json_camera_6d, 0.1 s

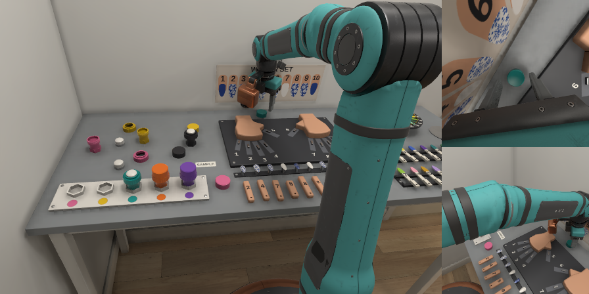R 160 -160 1056, 4 73 69, 81 38 -45, 57. Camera 527, 5 -81 -59
{"arm": {"position": [0.160, -0.160, 1.056], "rotation": [0.590, -0.573, 0.569, 0.807, 0.381, -0.452], "gripper": 0.057}}

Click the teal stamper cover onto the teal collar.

{"arm": {"position": [0.160, -0.157, 1.058], "rotation": [0.590, -0.571, 0.571, 0.806, 0.381, -0.453], "gripper": 0.057}}
